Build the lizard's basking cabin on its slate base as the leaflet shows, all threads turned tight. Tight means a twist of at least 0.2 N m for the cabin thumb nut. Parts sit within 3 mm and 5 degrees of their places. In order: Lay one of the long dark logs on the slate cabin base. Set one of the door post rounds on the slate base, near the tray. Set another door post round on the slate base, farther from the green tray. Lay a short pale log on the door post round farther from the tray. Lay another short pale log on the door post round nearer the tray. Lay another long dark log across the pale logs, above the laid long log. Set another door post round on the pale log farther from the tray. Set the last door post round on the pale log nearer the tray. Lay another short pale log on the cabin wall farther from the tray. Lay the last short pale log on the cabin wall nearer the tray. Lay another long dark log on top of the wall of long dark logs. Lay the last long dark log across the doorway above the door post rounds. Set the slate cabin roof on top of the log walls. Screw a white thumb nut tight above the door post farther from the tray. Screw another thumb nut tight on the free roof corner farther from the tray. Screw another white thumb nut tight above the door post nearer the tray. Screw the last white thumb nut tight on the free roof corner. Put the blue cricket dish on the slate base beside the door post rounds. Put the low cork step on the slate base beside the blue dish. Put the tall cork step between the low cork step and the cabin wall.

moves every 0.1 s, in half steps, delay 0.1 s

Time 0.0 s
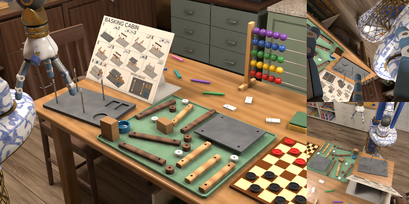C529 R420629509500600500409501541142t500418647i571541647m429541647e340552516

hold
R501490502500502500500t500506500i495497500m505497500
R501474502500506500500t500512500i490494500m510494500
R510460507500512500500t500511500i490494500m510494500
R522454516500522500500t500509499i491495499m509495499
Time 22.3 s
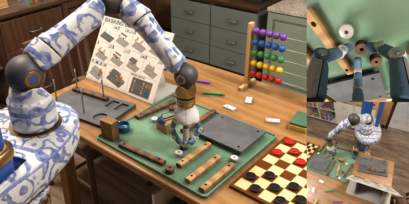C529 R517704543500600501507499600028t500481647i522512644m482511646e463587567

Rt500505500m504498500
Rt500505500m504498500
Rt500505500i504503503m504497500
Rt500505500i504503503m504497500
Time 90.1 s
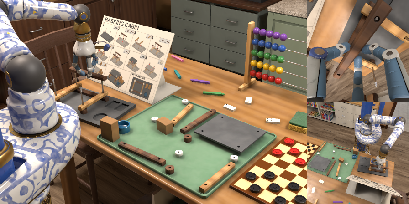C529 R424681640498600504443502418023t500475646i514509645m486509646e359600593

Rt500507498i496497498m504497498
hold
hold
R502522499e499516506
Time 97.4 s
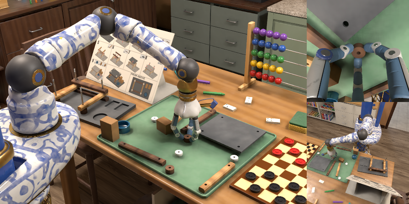C529 R520706556500600500459500409024t500482648i518511647m482511647e453611590

Rt500507496i492495496m508495496
hold
Rt500506497
hold
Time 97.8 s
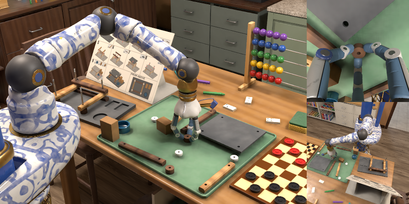C529 R520706556500600500459500409023t500483646i518511646m483510647e453611590

hold
R500484500
R498468501
R488452507e479474508
R474446515e465468516
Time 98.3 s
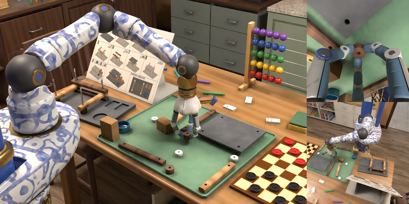C529 R519702557500600500459500409023t500483646i518511646m483510647e452609590

R447448529e443462527
R425456543e423460534
R411466551498498501500
R408474553
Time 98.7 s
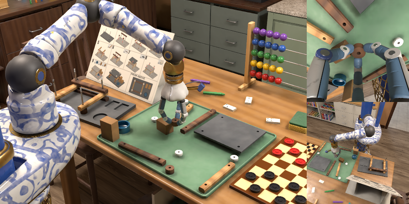C529 R507692564501600500459500409023t500483646i518511646m483510647e441601595

R406476555500498503500e400468527
R403478554500498503500e397474522
R404478556e395476513
R404478556500498503500e392476505
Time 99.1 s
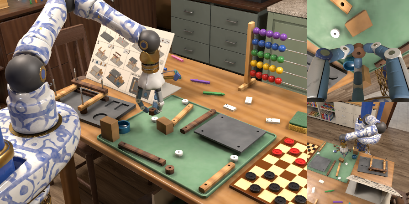C529 R487687575501600500461500408023t500483646i518511646m483510647e420594601

R406478555e394480499
R405480553500498503500
R405478553
R406478555498498501500
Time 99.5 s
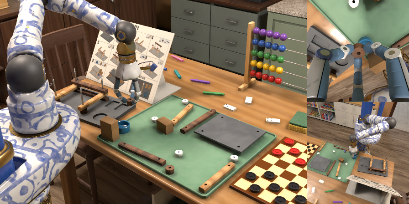C529 R468682586500600500462500408023t500483646i518511646m483510647e396589600

R406478555e395494473
R406478555500498503500e399498468
R406478555500498503500e409498461
R406478555500498503500e415498456
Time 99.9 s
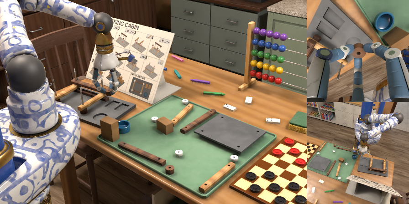C529 R448677597500600499463499407023t500483646i518511646m483510647e374587594

R406478555e422500456
R408480553500498503500e427502455
R406480552e435504453
R408478553501498502500e443504453
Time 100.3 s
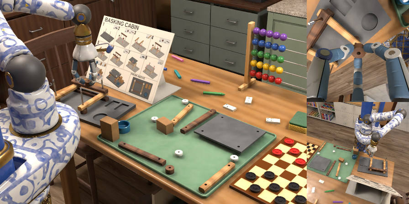C529 R428673609500600498464499407023t500483646i518511646m483510647e356587585

R408478553501498502500e448506456
R406478555t500505498i492497497m508494496
R406482555498498501500
R408488553
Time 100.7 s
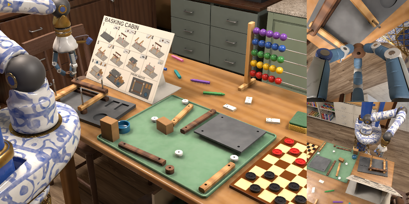C529 R408668620500600499465499406023t500483646i517511646m483510647e344588575

R419502548501498502500e474518482
R434516539e480522490
R461528524e488522501
R484534509
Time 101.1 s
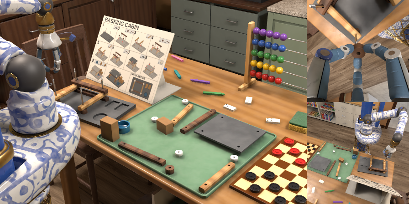C529 R392669629500600498466498406023t500483647i517511646m482510647e339592570

R498524501i494496497m508496496
hold
hold
hold
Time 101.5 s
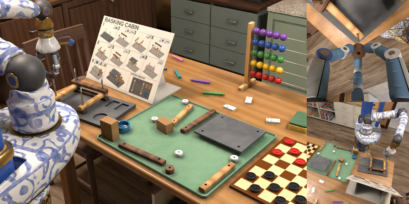C529 R391673629500600499466499406023t500483647i517511646m482510646e338595571

hold
R502506499
R502512499498500501500
R500512500
R500508500
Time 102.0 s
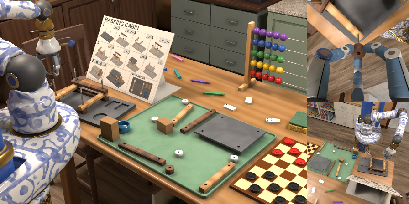C529 R391675629499600498466498406023t500483647i517511646m483510646e338595572

R500506500
R502508499
R501510502
R500508500
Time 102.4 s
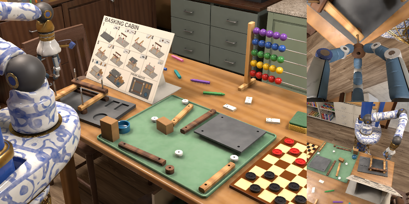C529 R391676629499600498466498406023t500483647i517511646m483510646e338596572

R500504500
hold
hold
R502504499
R502508499
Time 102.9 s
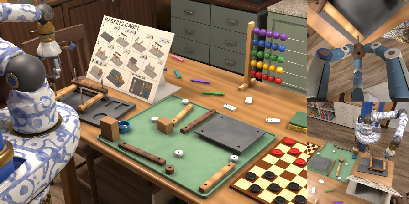C529 R391678629499600498466498406023t500483647i517511646m483510646e338596573

R500510500
R500510500
R500508500i494495497m509496496
R500508500
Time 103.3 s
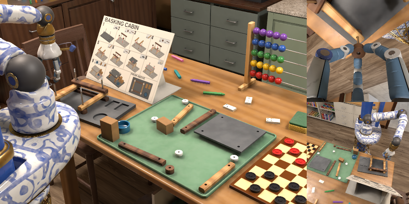C529 R391680629499600498466498406023t500483647i517511646m483510646e338597573

hold
hold
hold
R502522499
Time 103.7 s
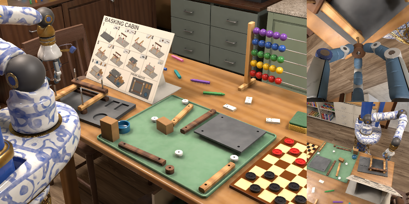C529 R391681629499600498466498406023t500483647i518510646m483510646e338597573

R502544499e498526511
R501554502e497532512
R500552500e498528511
R500540500e499522508
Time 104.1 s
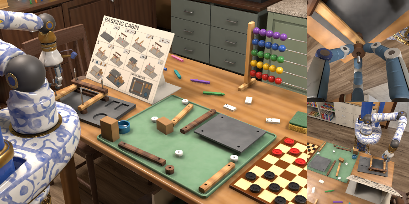C529 R391688629499600498466497406023t500483647i518510646m483510646e338602575

R502526499t500504499i494497498m505496498e499516506
R502512499t500501499i498499499m502499499
Rt500499500i501500500m500501500
R500500500t500499500i502500500m499501500
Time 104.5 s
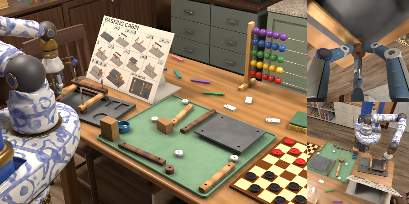C529 R391694629499600498466498406023t500482647i518510646m482510646e338605576

Rt500498500i502501500m499501500
Rt500498500i502501500m498501500
R500500500t500493500i505503500m495503500
Rt500493500i504502500m496502500
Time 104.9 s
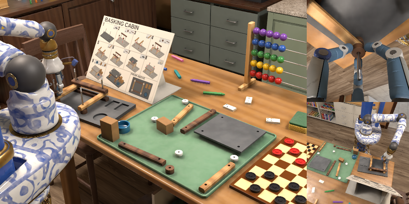C529 R391694629499600498466498406029t500479647i521511646m480512647e337605576

Ri502501500
hold
hold
hold
R500482500
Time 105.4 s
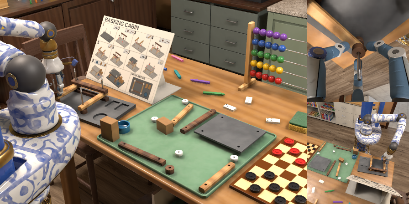C529 R391695629499600498466498406038t500473647i523513646m477514647e337605576

R502462499
R505438494
R510424487500502500500e503462483
R531422467500504500500e504460482
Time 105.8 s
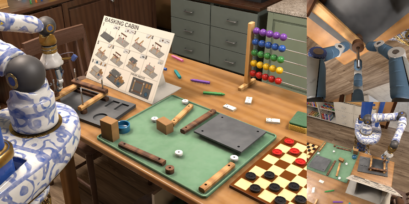C529 R392685629499600498466498406038t500473647i523513646m477514647e338598573

R551432448500506500500
R568452430498508501500
R574476422497508500500
R578494417499506498500e521482512
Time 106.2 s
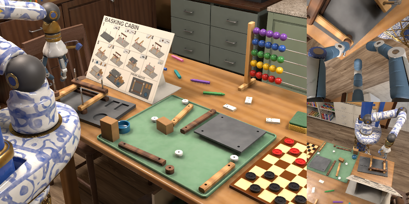C529 R403673617498600499461498408038t500473647i523513646m477514647e341589571

R581502415499506498500
R581504415499508498500
R581504415499510498500
R581504415499510498500e553484538
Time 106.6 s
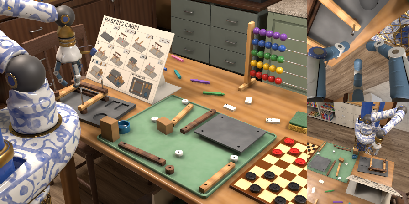C529 R417673602499600499457499410038t500473647i523513646m477514647e346586575

R580504416499508498500e562486544
R580504416499508498500e573484545
R581504415498508497500
R581504415496510498500
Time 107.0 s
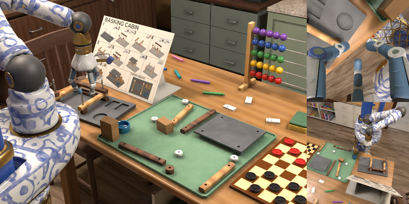C529 R434673585498600500451499413038t500473647i523513646m477514647e359582583

R580504416497510500500
R580504416499508498500
R581504415499508498500e621490525
R581504415498510497500e625496517
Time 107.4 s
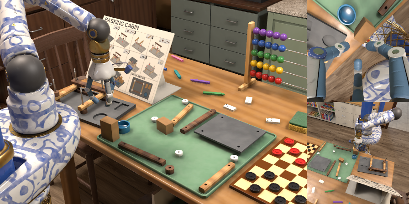C529 R451674567498600500446499416038t500473647i523513646m477514647e382577591

R581506415498510497500e628498505
R581504415499508498500e627498493
R581504415499508498500e625504484
R580504416499508498500e619508476
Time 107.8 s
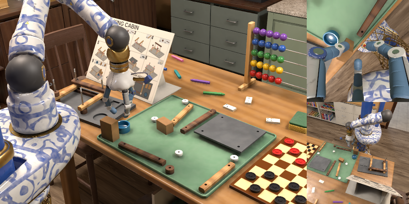C529 R468675550498600500440499420038t500473647i523513646m477514647e410576592

R578504417500508497500e615512470
R580504416500508497500
R581506415499508498500
R578516417498508497500
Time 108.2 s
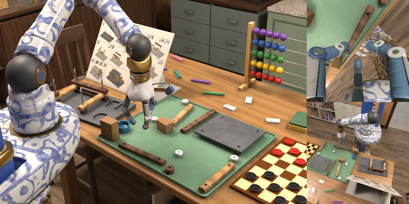C529 R484676532499600500436499423038t500473647i523513646m477514647e435578585

R573530424498508497500
R561548438500506497500e583546458
R544560455500504497500
R524558475
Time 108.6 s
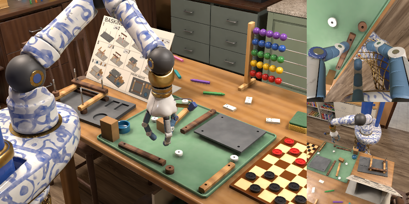C529 R500684515499600500431499427038t500473647i523513646m477514647e458588573

R510546490499502498500
R503526498499502498500
hold
hold
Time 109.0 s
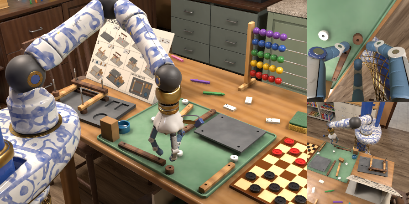C529 R503692513499600500430499428038t500473647i523513646m477514647e462591572

hold
hold
R500522500
R500542500
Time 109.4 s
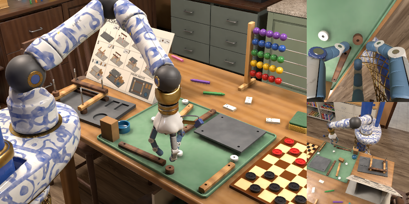C529 R503692513499600500430499428038t500473647i523513646m477514647e462591572

R500554500
R500552500
R500540500e514528499
R500528500
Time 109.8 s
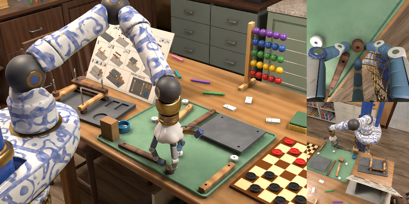C529 R503702513499600500430499428038t500473647i523513646m477514647e465597571

R500514500
hold
hold
Rt500503500i498499500m502498500
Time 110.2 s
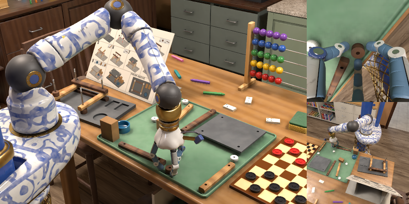C529 R503706513499600500430499428038t500473647i523513646m477514647e466599571

Rt500506500i496498500m504497500
Ri496498500m504497500
Rt500506500i496498500m504497500
Rt500506500i496498500m505498500
Rt500506500i496498500m505498500
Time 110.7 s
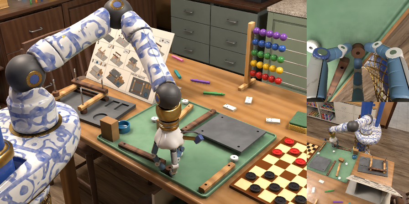C529 R503706513499600500430499428027t500479647i519511646m481511647e466599571

Rt500501500i499500500m501500500
Rt500504498i495497498m505497497
Rt500507496i492495496m508495495
hold
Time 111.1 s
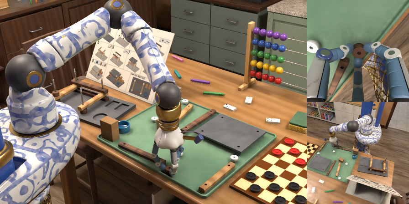C529 R503706513499600500430499428024t500482647i518510647m483510647e466599571

Rt500506497
Rm507495497
hold
hold
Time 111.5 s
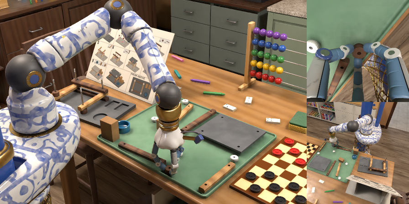C529 R503706513499600500430499428022t500483646i518510646m483510646e466599571

R500484500
R498468501
R490454510
R481448521500502500500
